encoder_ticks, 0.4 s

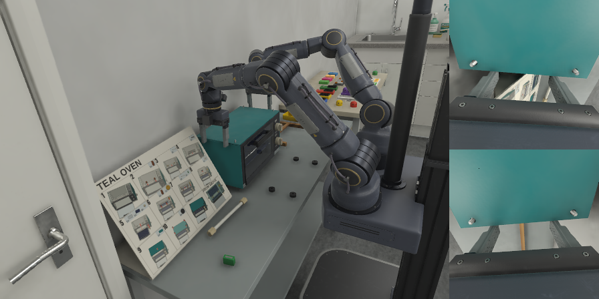R joints 7 39 29 70 -41 84 -65, 556 -199 176, 0 -7 -100, 100 0 0, 86. L joints -7 37 7 71 -28 79 -71, 555 186 176, 0 6 -100, -100 0 0, 85. Torso joints 442. Base. Camera -62 1040 667, 50 -74 -45, -85 -52 -9
2126,2494,2376,2850,1584,3005,1312,86,1968,2472,2124,2851,1735,2949,1245,85,442,0,0,2048

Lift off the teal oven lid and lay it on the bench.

2144,2480,2404,2824,1636,3019,1280,85,1988,2458,2149,2821,1785,2973,1215,85,443,0,0,2048
